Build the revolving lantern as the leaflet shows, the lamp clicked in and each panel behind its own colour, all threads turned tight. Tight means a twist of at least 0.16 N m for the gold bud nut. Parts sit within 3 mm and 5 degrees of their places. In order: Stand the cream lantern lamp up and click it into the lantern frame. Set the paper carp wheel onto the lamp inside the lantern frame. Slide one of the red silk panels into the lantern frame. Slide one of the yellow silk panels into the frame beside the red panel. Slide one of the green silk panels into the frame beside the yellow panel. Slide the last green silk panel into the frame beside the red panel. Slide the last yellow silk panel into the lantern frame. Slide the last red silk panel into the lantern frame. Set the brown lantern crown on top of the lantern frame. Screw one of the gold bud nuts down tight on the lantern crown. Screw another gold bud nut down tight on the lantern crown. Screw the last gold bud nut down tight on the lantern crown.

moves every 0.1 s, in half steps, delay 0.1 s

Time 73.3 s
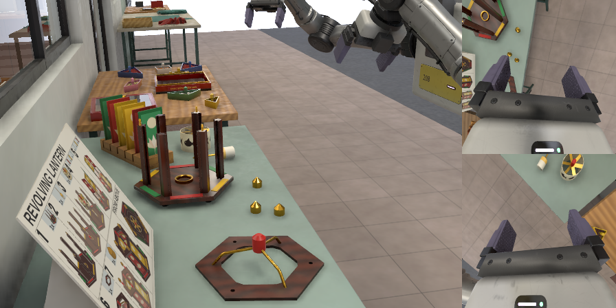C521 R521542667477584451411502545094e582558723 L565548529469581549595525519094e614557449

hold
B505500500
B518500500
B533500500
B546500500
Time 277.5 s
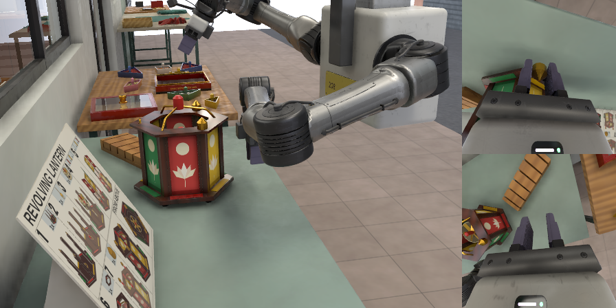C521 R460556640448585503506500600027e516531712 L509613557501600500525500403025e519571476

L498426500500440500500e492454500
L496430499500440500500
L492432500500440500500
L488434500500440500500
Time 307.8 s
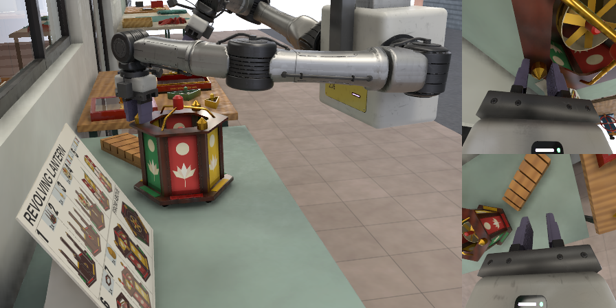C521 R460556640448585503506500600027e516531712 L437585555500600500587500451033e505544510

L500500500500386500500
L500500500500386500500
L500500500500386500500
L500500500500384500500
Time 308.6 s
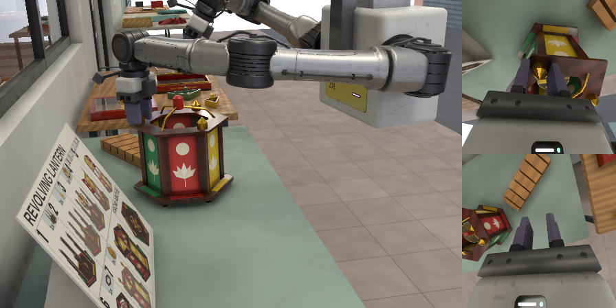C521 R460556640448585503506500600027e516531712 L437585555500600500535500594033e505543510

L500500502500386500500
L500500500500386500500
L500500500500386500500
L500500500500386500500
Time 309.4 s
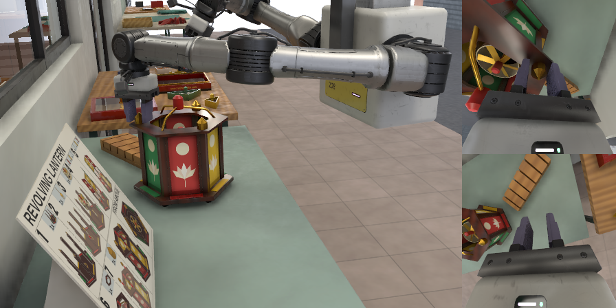C521 R460556640448585503506500600027e516531712 L437585555500600500403500522033e506542510

L500502498500458500500
L500500500500484500500
L500500500
hold
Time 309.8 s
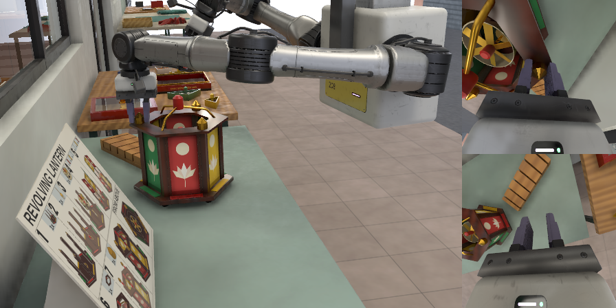C521 R460556640448585503506500600027e516531712 L437585555500600500400500494025e506541510

hold
L500500500500500500504
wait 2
L500502500500544500500
L500504500500588500500
L500504500500604500500
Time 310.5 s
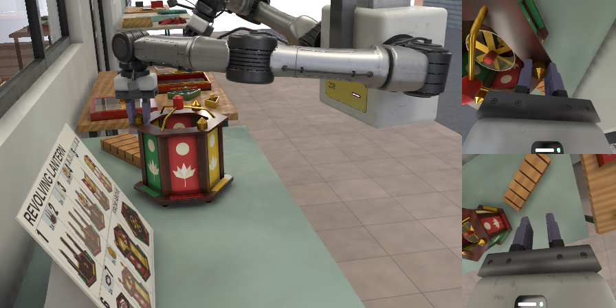C521 R460556640448585503506500600027e516531712 L437585555500600500401500516025e506541510

L500504500500604500500
L500504500500604500500
L500504498500606500500
L500504498500606500500
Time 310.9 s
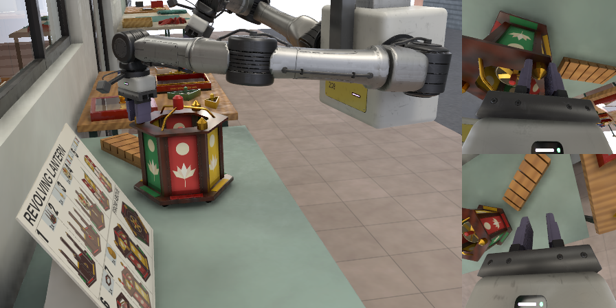C521 R460556640448585503506500600027e516531712 L437585555500600500441500581025e506542510

L500504498500604500500
L500504498500606500500
L498504498500606500500
L498504498500606500500
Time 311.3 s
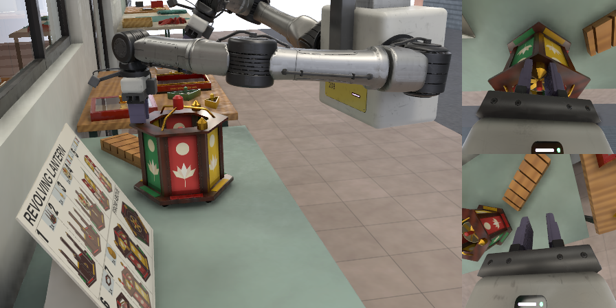C521 R460556640448585503506500600027e516531712 L437585555500600500516500599025e506543510

L498504500500604500500
L498504500500604502500
L498504500500606502500
L498504500500606500500
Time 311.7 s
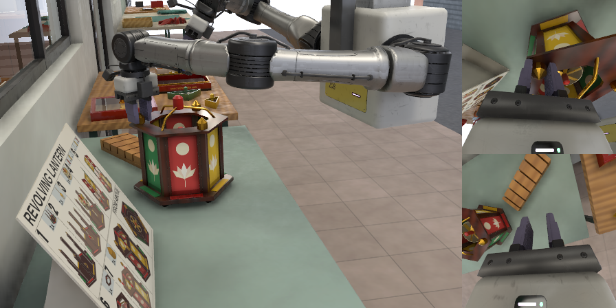C521 R460556640448585503506500600027e516531712 L437585555500600500581500559025e505543510

L498504500500600500500
L498504500500574500500
L498504500500548500500
L498504500500536500500
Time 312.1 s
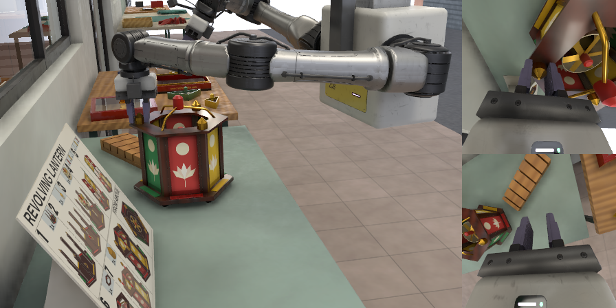C521 R460556640448585503506500600027e516531712 L437585555500600500600500499025e505544510

L498504500500532500500
L498504500500532502500
L498504500500532502500
L498504500500532500500
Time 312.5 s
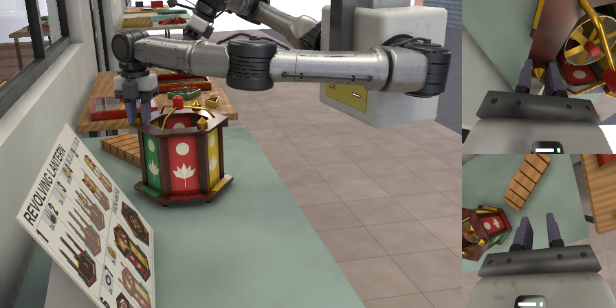C521 R460556640448585503506500600027e516531712 L437585555500600500597500475025e505544510

L498504500500532500500
L498504500500532500500
L498504500500532500500
L500502500500524500500
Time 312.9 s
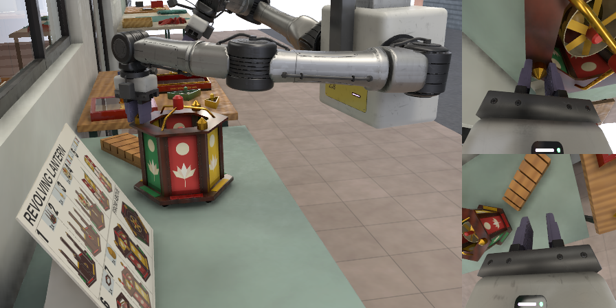C521 R460556640448585503506500600027e516531712 L437585555500600500588500453025e505544510

L500502502500514500500
L500502502500512500500
L500502500500512500500
L500500500500496500500
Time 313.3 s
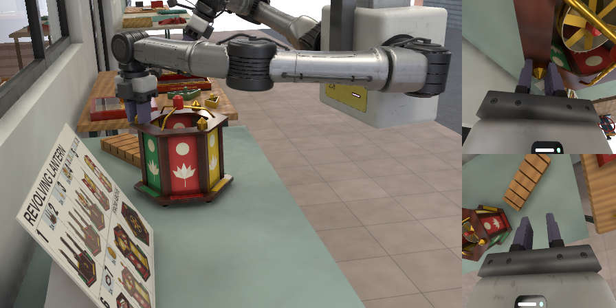C521 R460556640448585503506500600027e516531712 L437585555500600500582500443025e505544510

hold
hold
hold
hold
L500502500500516500500
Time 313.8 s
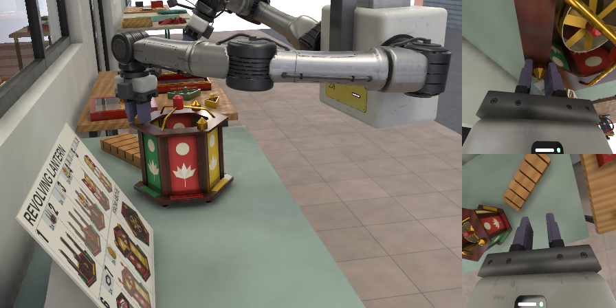C521 R460556640448585503506500600027e516531712 L437585555500600500584500445025e505544510

L500504500500534500500
L500504500500544500500
L500504500500544500500
L500504502500534500500
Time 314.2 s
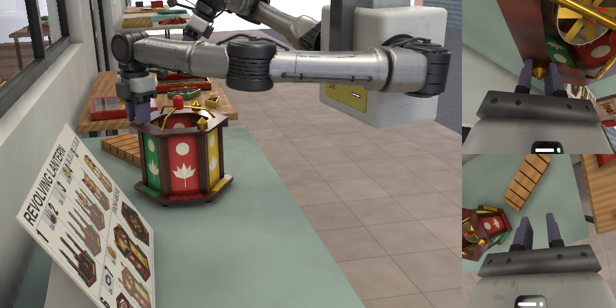C521 R460556640448585503506500600027e516531712 L437585554500600500569500427025e505544510

L500504502500524500500
hold
hold
hold
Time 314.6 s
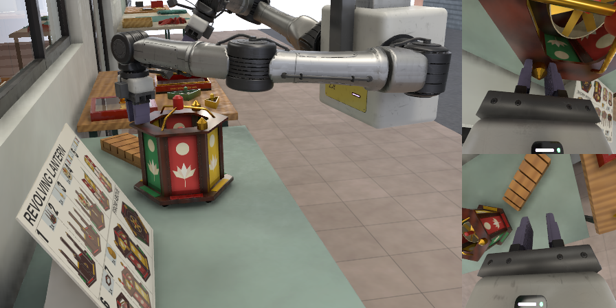C521 R460556640448585503506500600027e516531712 L437585555500600500558500419025e505544510

L500500500500502500518
hold
hold
hold
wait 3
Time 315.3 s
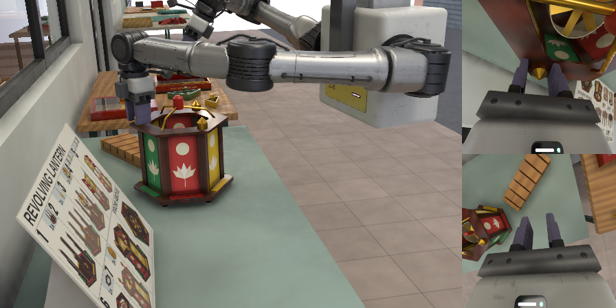C521 R460556640448585503506500600027e516531712 L437585555500600500558500418042e505544510

hold
L500478500
L502452500
L503426496501494504500
L508414489504486509500
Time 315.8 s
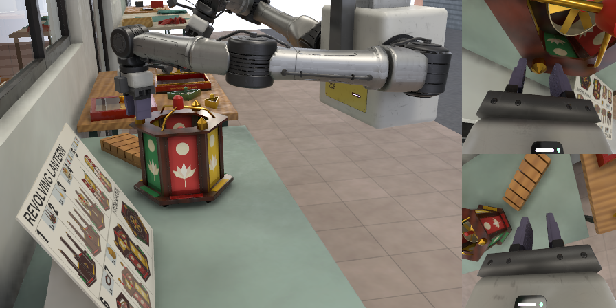C521 R460556640448585503506500600027e516531712 L437580555500600500558500418043e506542511

L524416472506476513500
L542430453507470518500
L560454432506468520500
L573474416506468520500
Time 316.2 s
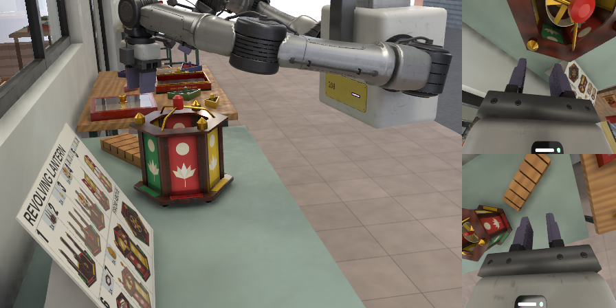C521 R460556640448585503506500600027e516531712 L442563549490599503570509429043e510532498

L580488409506468520500
L583494408505468517500
L583496408503468517500
L583494408501470518500
